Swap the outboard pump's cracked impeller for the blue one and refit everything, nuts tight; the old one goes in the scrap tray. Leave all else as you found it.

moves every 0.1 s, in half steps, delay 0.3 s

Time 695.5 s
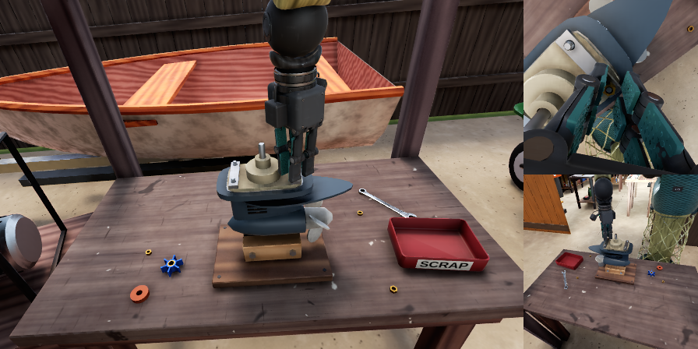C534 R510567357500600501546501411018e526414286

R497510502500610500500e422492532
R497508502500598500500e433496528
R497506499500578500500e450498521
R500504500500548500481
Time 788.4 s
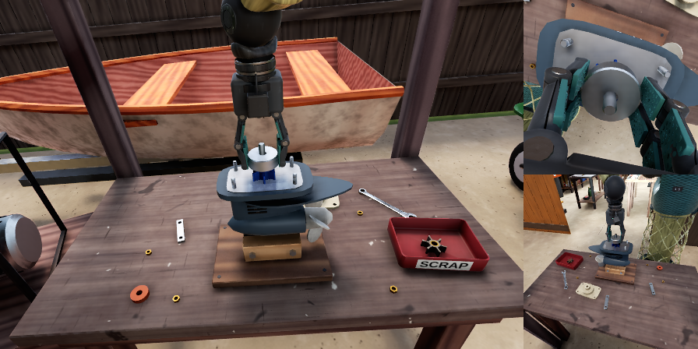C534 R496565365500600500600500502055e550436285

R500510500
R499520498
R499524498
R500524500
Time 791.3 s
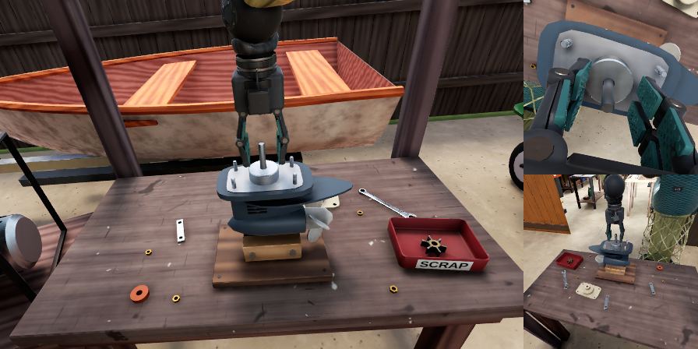C534 R496561366500600500600500501050e550435283

R560510588500504500500e495538540
R558526584e491546546
R559538582502504499500e491552551
R553556576e489558554
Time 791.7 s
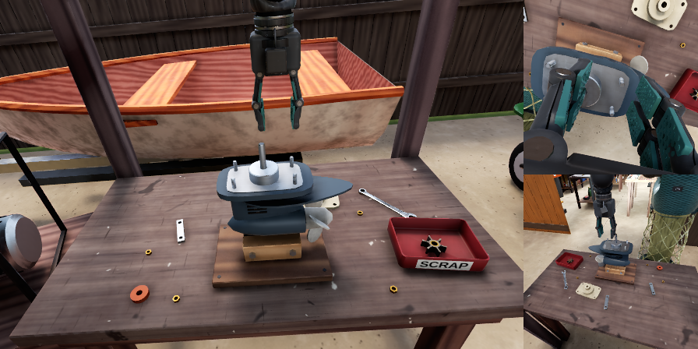C534 R506552379500600500600500499050e551437284

R547570568502504499500e488562552
R539584558502504499500e489568550
R533592548502504499500e486568549
R525602537502504499500e488570544
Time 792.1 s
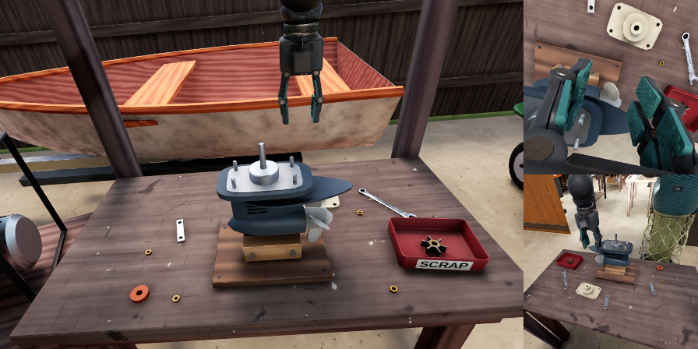C534 R518559397499600500600501496050e549448294

R519606530502504499500e488574541
R514608522502504499500e488572536
R510610515e487568530
R506606510503502498500e490568526
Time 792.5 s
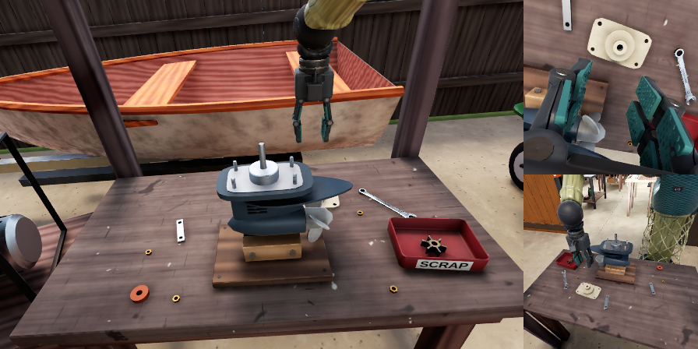C534 R526579408499600499600501493050e546463305

R501600506503504498500e489566525
R501580502
R500554500
R499524498
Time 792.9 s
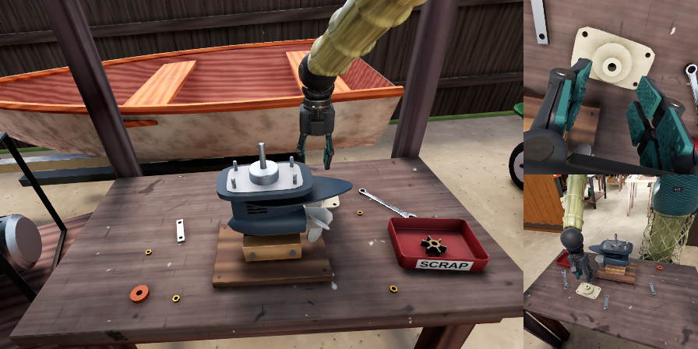C534 R528602412499600500600501491050e543479312

hold
hold
hold
R498502501499500498492
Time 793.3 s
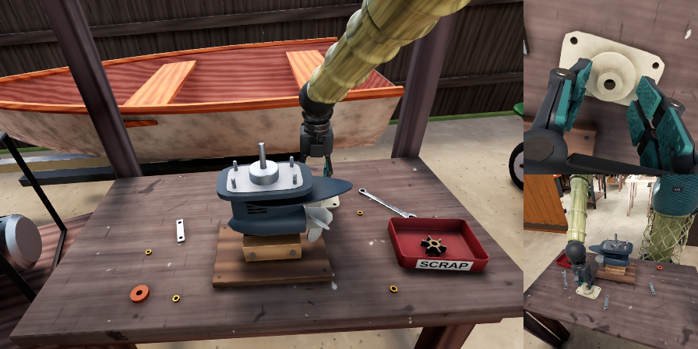C534 R529614412500600500599500490050e541487315

R499506503
R498518501
R497528499
R497530499
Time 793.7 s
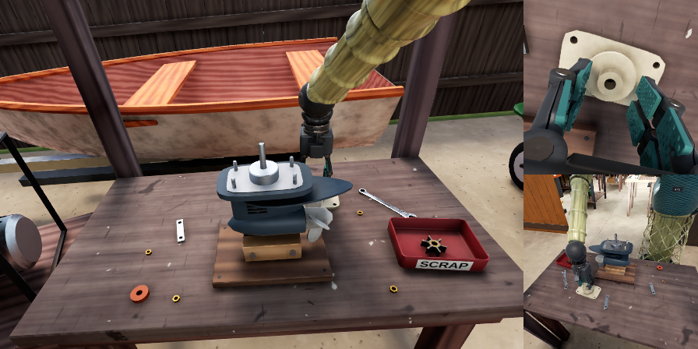C534 R529614412500600500599500490050e541487315

R500524500
R500514500
hold
hold
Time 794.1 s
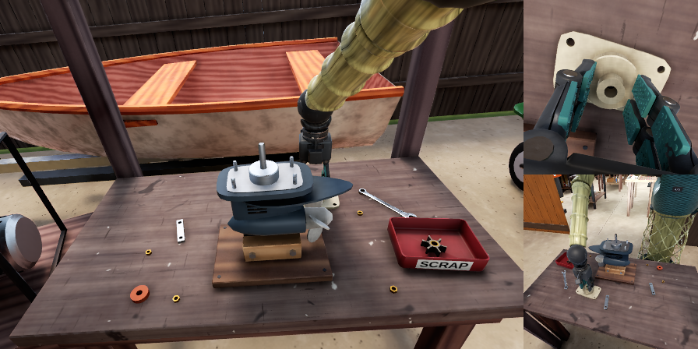C534 R528620412500600500599500490042e540490317

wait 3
R500500500500500500460
R500500500500500500460
R499498498500500500460
R497498499500500500473
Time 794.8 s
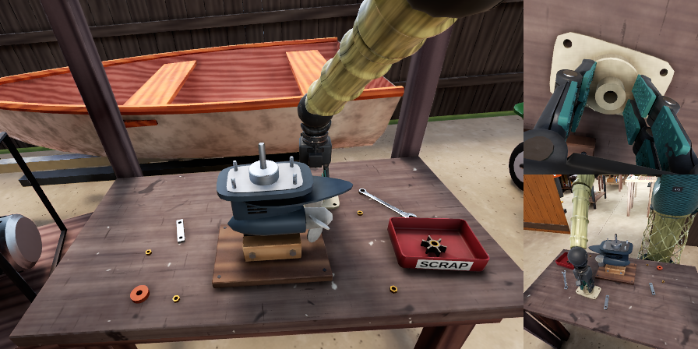C534 R528621412500600500599500490042e539491317

hold
hold
R500498500
hold
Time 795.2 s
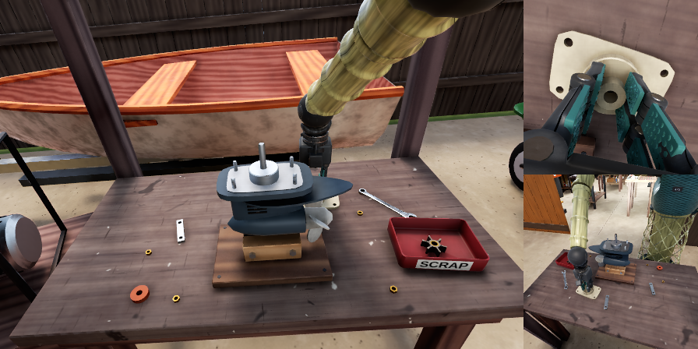C534 R528622412500600500599500490024e539491317

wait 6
R497488499
R497474499e508486493
R500444500e515468485
R499418498498498501500
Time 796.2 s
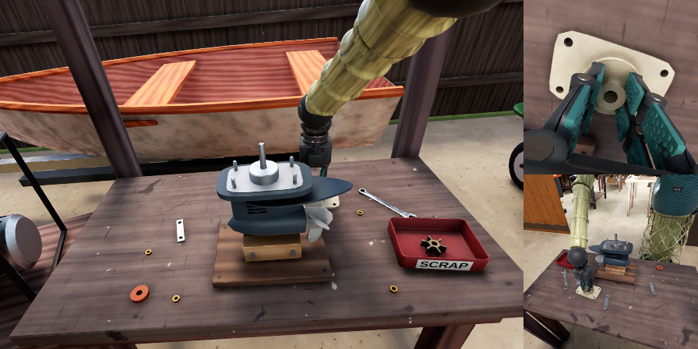C534 R528621412500600500599500490024e539491317

R495398496
R493392492500496500500
R490388487e516428471
R489386483498496501500e516432466
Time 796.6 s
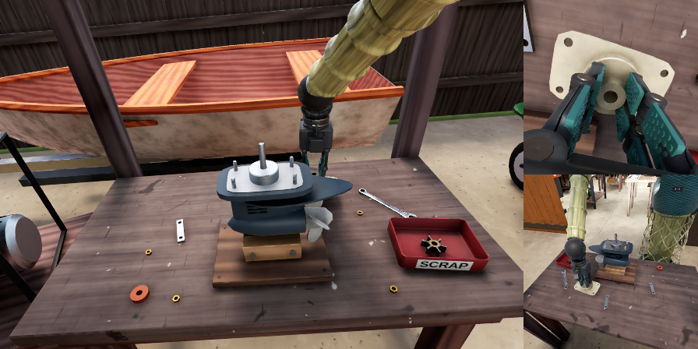C534 R528608412500600500600500490024e542484314

R485390481497494499500e511432466
R480390477e511430462
R473394467498496501500
R469398457498494501500
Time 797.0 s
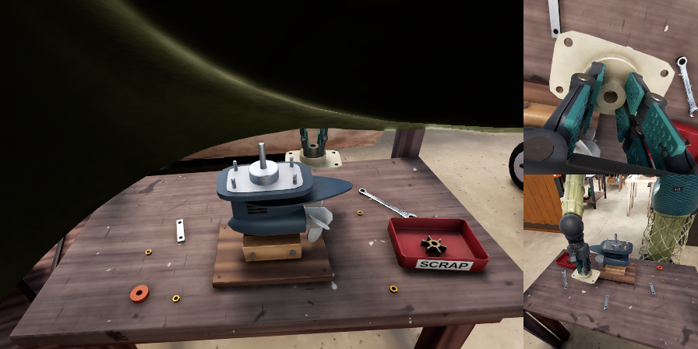C534 R526584409500600501600500493024e545468308

R466404450
R459412443498496501500e510438449
R450424434498494501500e511442446
R445436425e509446447
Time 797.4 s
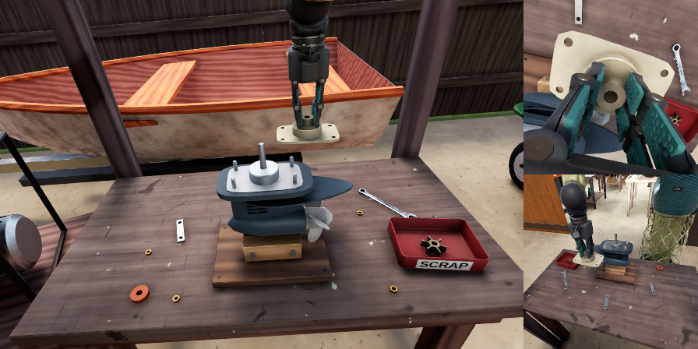C534 R521561401500600501600500497024e547452299

R441450418497496499500e509450449
R436464414497496499500e508456452
R435480412498496501500e503462457
R440492417e502470462
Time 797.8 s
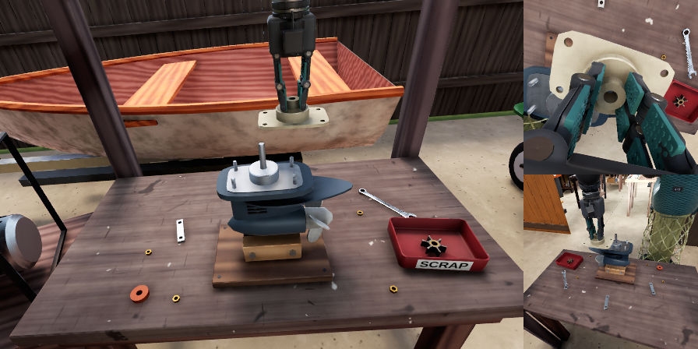C534 R510546386500600501600500500024e550438287

R454506438498498501500e502484478
R471516461
R486516483
hold
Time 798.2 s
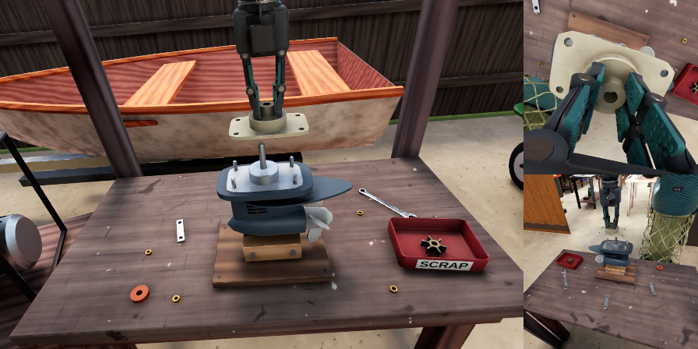C534 R498542368501600501600499503024e551430277

hold
hold
R498502497
R498508497
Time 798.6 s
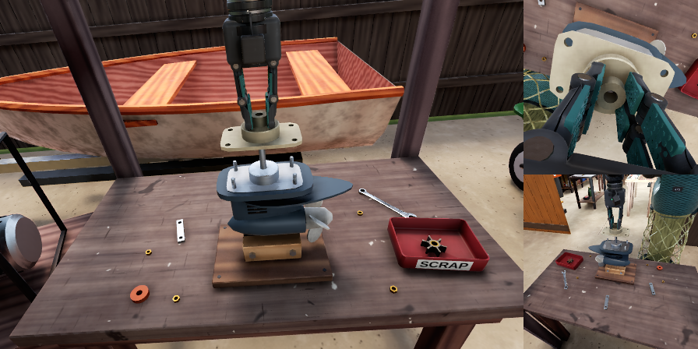C534 R495544365500600500600500503024e551429276

R499522498
R500534500
R498544501e504520519
R498546501
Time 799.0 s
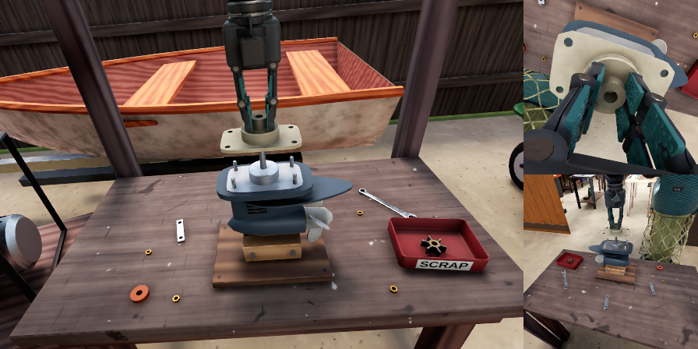C534 R495546364500600500600500503024e551429276

R500542500
R499536498
R499518498
hold
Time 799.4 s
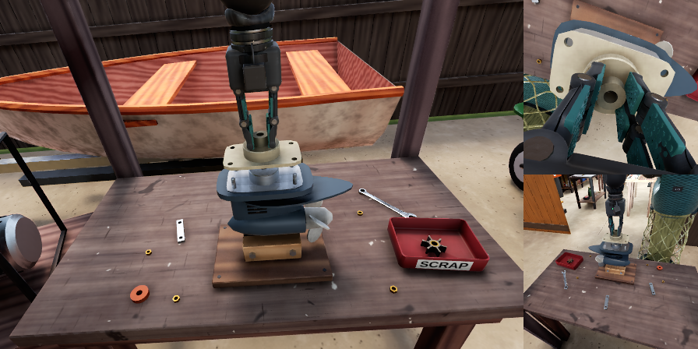C534 R495555365500600500600500503024e551432280

hold
hold
R498510501
R498520501
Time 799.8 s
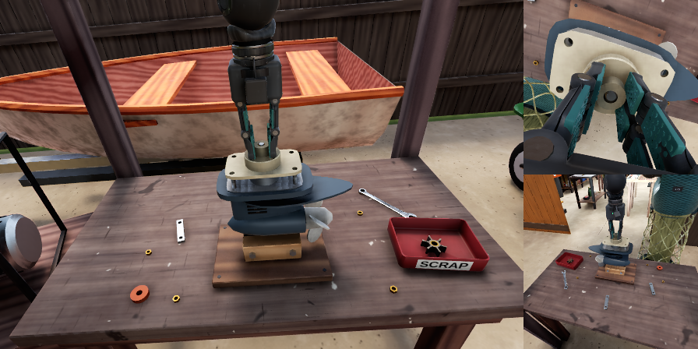C534 R495559364500600500600500503024e550434282

R500526500
R499528498e505516509
R499534498
R499532498
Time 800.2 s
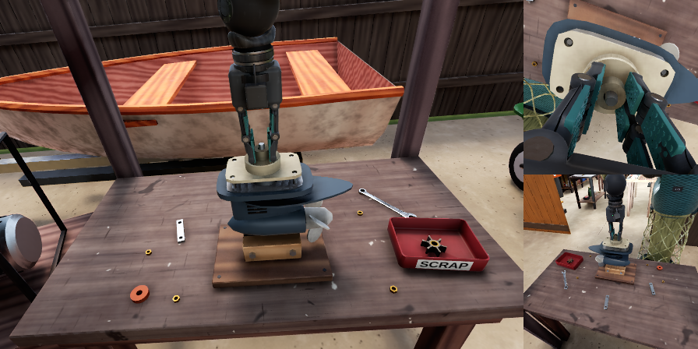C534 R495561365500600500600500503024e550435283

R499522498
hold
R499510498
hold
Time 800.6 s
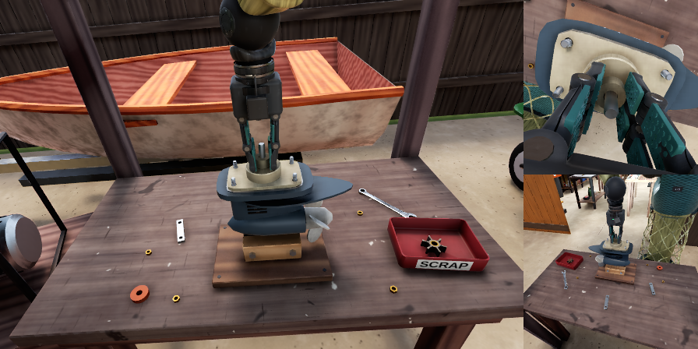C534 R495566365500600500600500503024e550437285

hold
R499506498
R497502499500500500514
R497500499
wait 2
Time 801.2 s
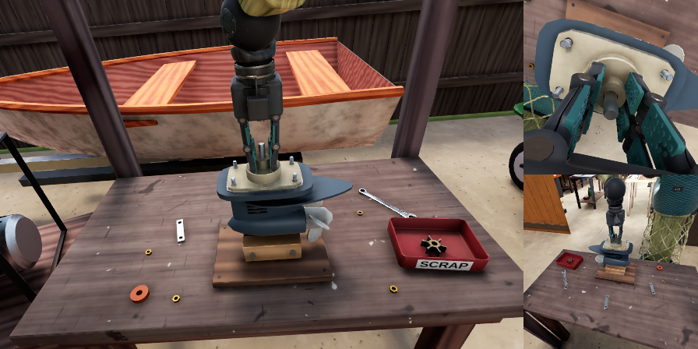C534 R495566365500600500600500503024e550437285

hold
hold
R500476500
R499452503500500500506
R499448519e500488488
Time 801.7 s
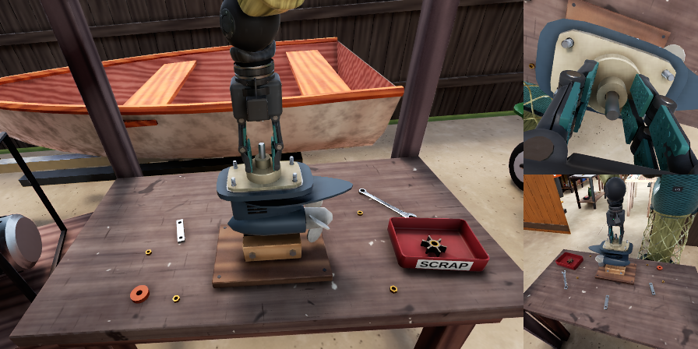C534 R495566365500600500600500503038e550437285

R500460541e495502507
R501484572500498500500e481516536
R503504597500496500500e470528558
R501516605500496500500e467540569
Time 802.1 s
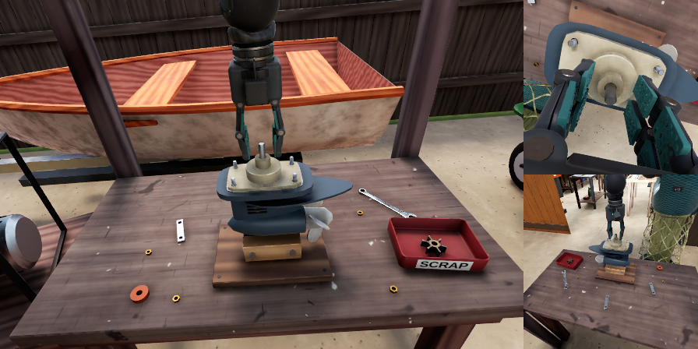C534 R495558366500600501600500503044e550434283

R501526605500496500500e465548572
R502538602e463556573
R503552597502496499500e464564571
R502566586
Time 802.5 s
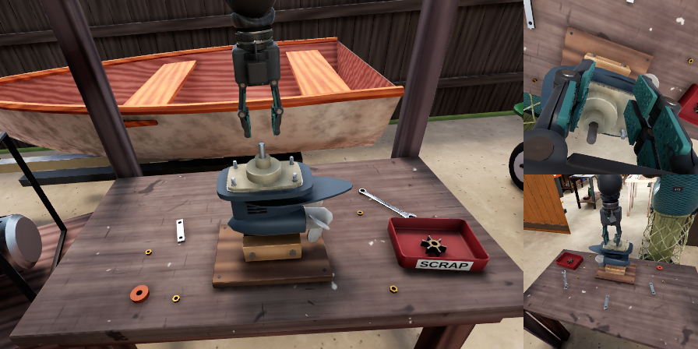C534 R495557385500600500600500505044e544440293

R502578577503496501500
R501586568503494501500
R500594557e469580551
R500602546503496498500e474582544
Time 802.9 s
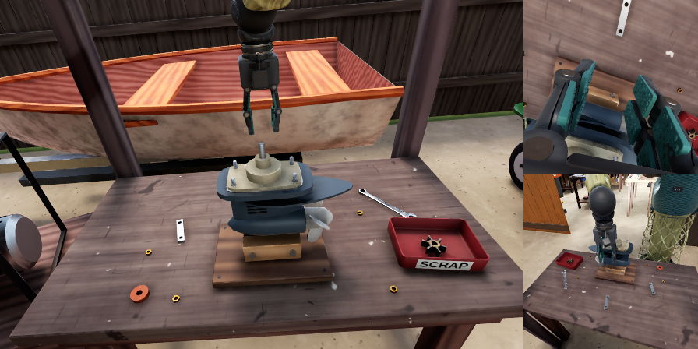C534 R496568406500600499600500508044e536453309

R501604534503496498500e478580535
R500608525502496499500e478582531
R502608520e479584528
R501608513502496499500
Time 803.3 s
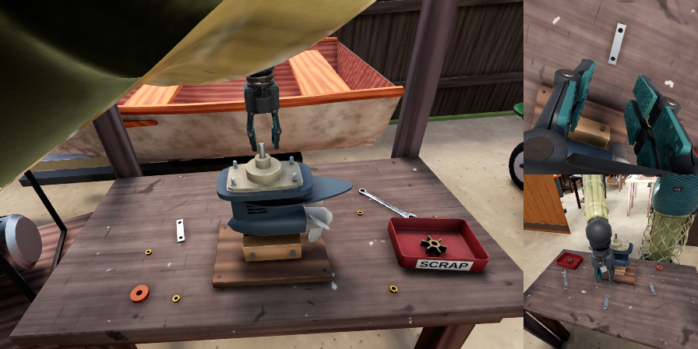C534 R496588419500600499599500511044e529471320

R499600507
R499578503
R500552500
R502526499
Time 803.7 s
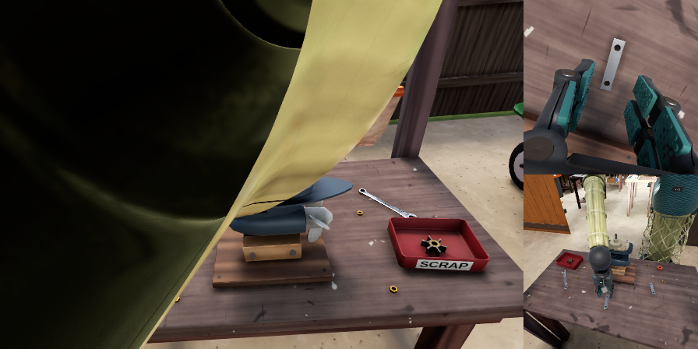C534 R496611423500600499599500514044e523489326

hold
hold
hold
R497510499500498500486
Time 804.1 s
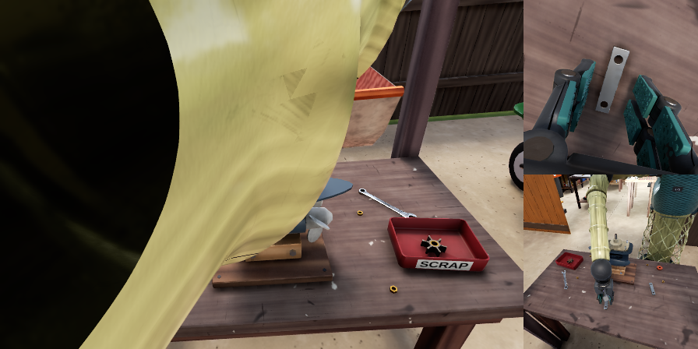C534 R496624424500600500599500514044e520498328

R497520499
R500526500
R500524500
R497516499
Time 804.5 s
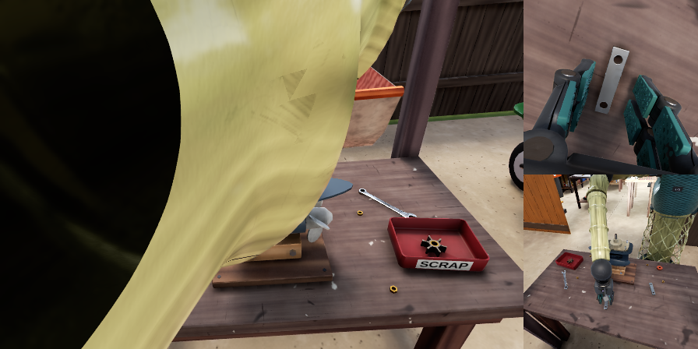C534 R496624424500600500599500515044e520498328

Re505506497
hold
hold
R500502500
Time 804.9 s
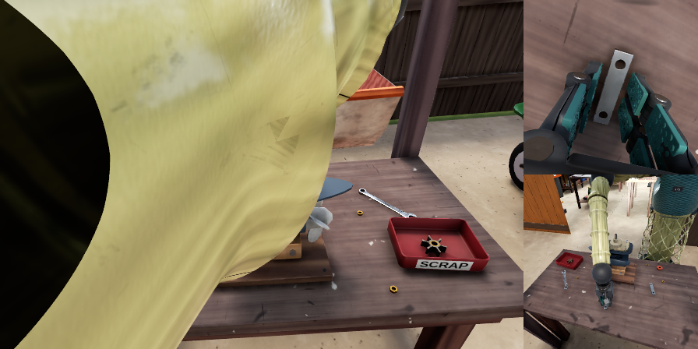C534 R496629424500600500599500515030e519501329

hold
R503502501
hold
hold
R500502500
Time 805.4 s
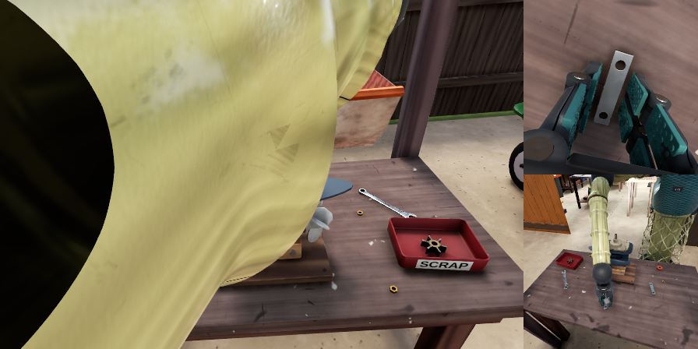C534 R496629424500600500599500515030e519502329

R500502500500502500490
R500502500500502500490
R500502500500500500471
hold
hold
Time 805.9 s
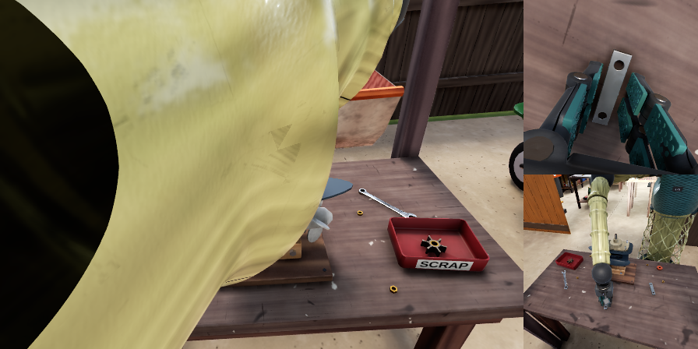C534 R496629424500600500599500514023e520502329

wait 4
R497498499
R497490499
R500474500
R502446499e516464491
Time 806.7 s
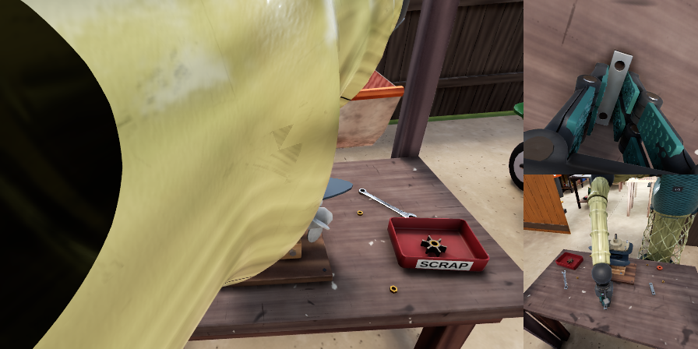C534 R496629424500600500599500515017e520502329

R500422496500502500500e519446489
R501404493e521428484
R502396487498504501500e525426479
R502394483498504501500e525422475
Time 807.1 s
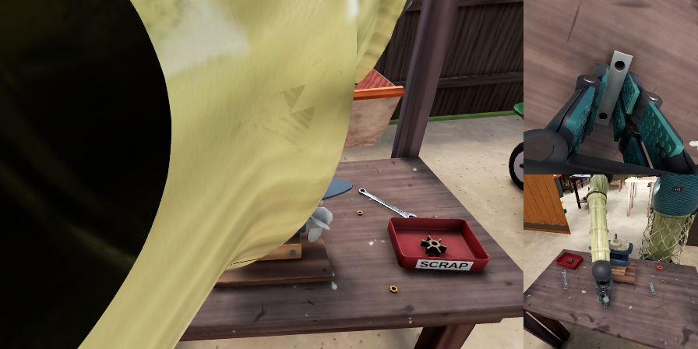C534 R496623424500600500599500515017e521497328

R506396478500504500500e526420469
R508396468499504498500e530420463
R507398459497504499500
R510404451498504501500
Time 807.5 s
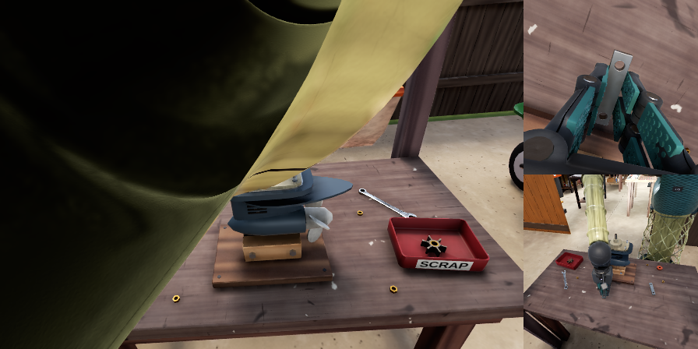C534 R497602421500600501599500512017e526481324

R513412440498504501500
R514422430498506501500e543432437
R518430421e547438433
R519444411497504499500e547442428
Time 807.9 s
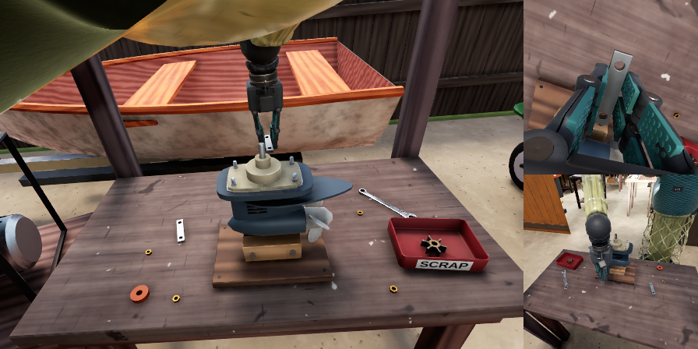C534 R499580413500600501600499509017e533463315

R518454405497504499500e545446425
R520466400498504501500e546456422
R522476399498504501500e546462422
R522488399497504499500e543472426
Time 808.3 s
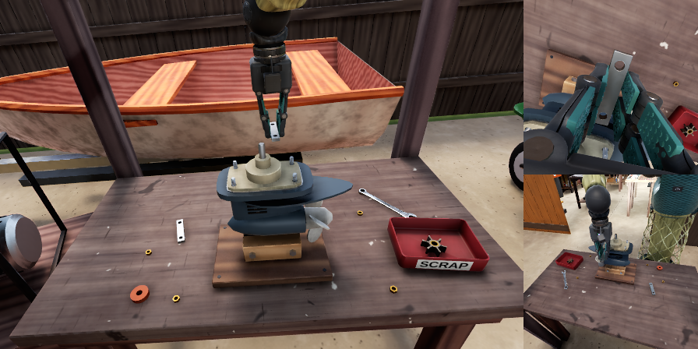C534 R503565396500600501600500506017e543448300

R519500407497504499500
R515516432
R508526461
R503524485
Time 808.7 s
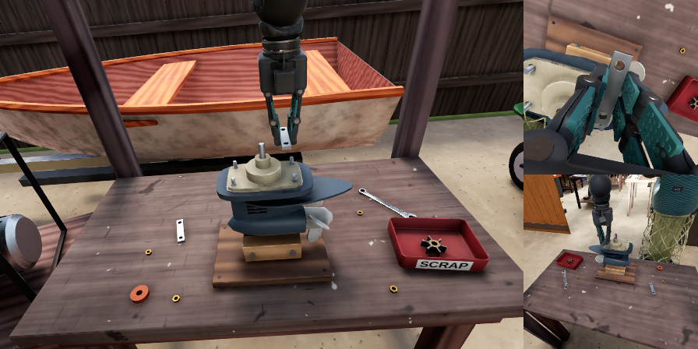C534 R507560375500600501600500503017e554440283

R500514496
R499504498
hold
hold
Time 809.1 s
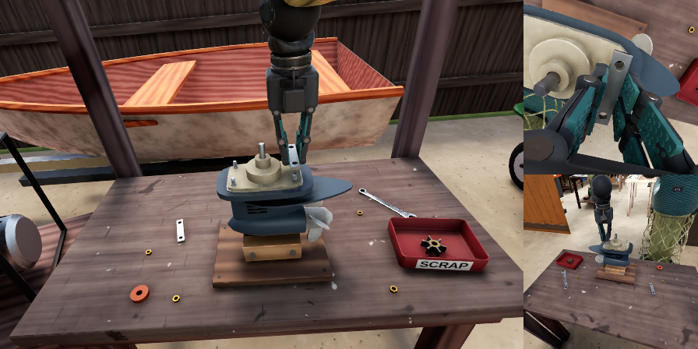C534 R510564365500600500600500502017e557439278

hold
R498502501
R498506501501500502500
R498516501
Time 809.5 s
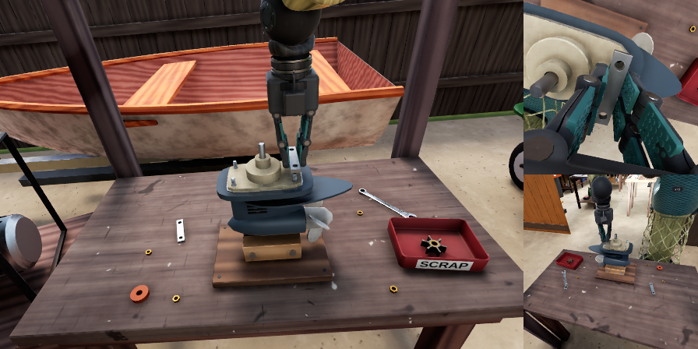C534 R510565365500600500600500502017e557439278

R498524501e503516510
R498528501e502516512
R500526500e500512512
R499514498e499506507
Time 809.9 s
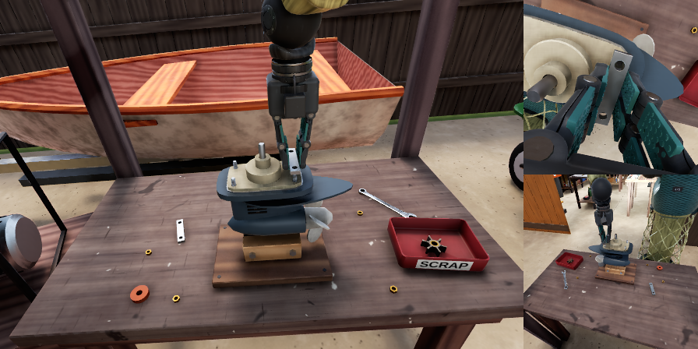C534 R510567365500600500600500502017e557440279

Re499502503
hold
hold
R500502500
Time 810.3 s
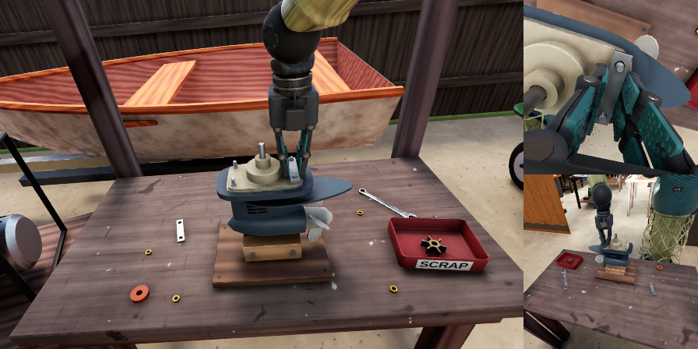C534 R510572365500600500600500502017e557443281

R500500500500500500510
R500500500500500500504
hold
hold
R498502501
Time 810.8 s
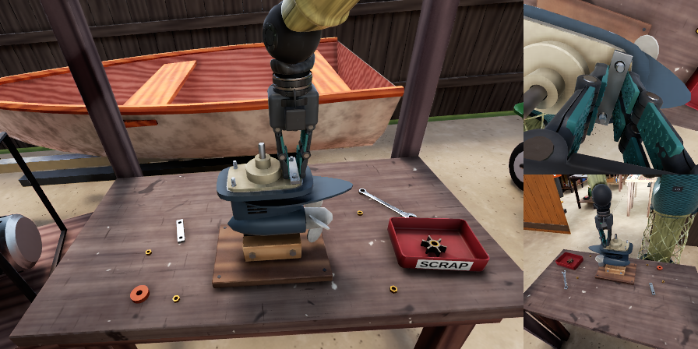C534 R510572365499600500600501502020e557443281

hold
hold
R498482501
R498464501
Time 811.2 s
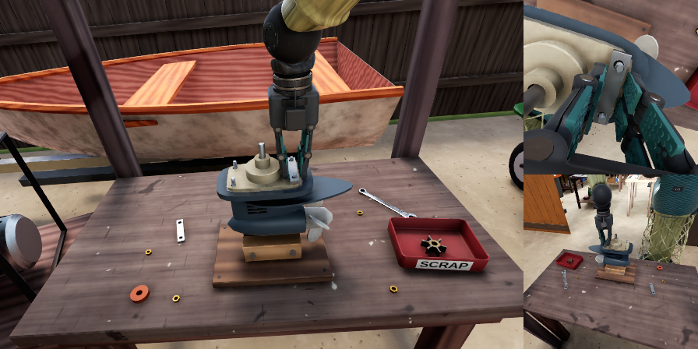C534 R510572365499600500600501502021e557443281

R499446498e503480477
R497436499500500500523e503478473
R488430502e497474479
R473432508499498498500e487472489
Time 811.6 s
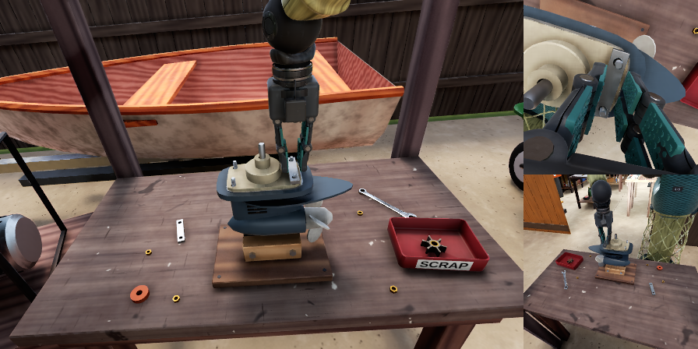C534 R510567365499600500600501502021e557441279

R446452518499496498500e470474517
R421478526500496500500e457482542
R403498531500494500500e446488560
R398508531500494500500e440494565
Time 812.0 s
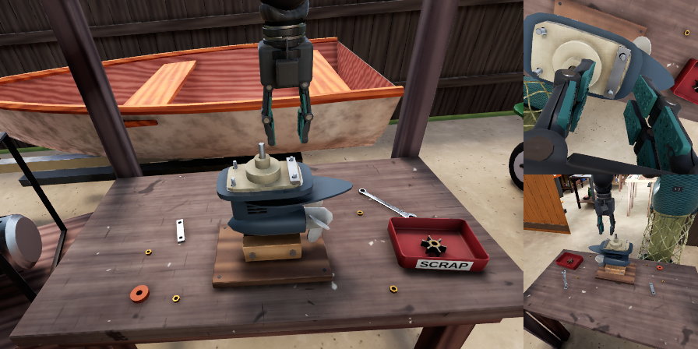C534 R506552366500600500600500503044e557435275

R398516531500494500500e438500566
R400522530500492500500e438506569
R400532530501492502500e436512570
R402540529501492502500e435518568
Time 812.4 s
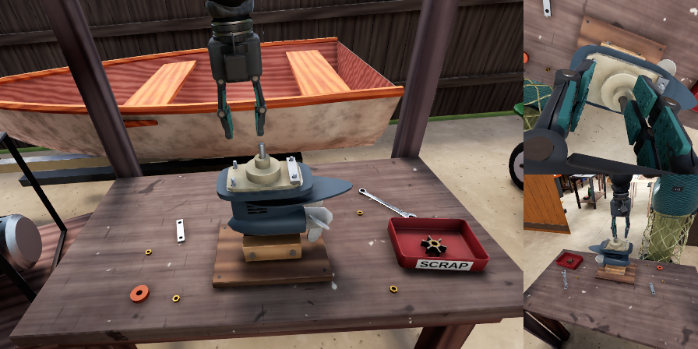C534 R485552372500600500600500507044e545432286

R410552527501494502500e437528567
R414560527501494502500e438534566
R422570525501492502500e439540564
R429578521500492500500e443548562
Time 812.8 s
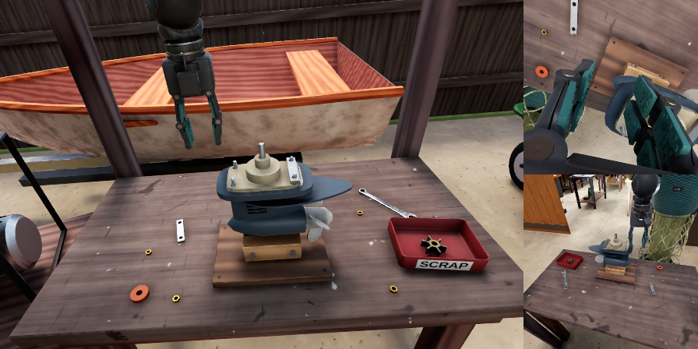C534 R464559379500600500599500513044e530434301

R441586517502492499500e449554556
R449592515503492501500e451558552
R459598513501494502500e458564548
R467602511501494502500e461566545
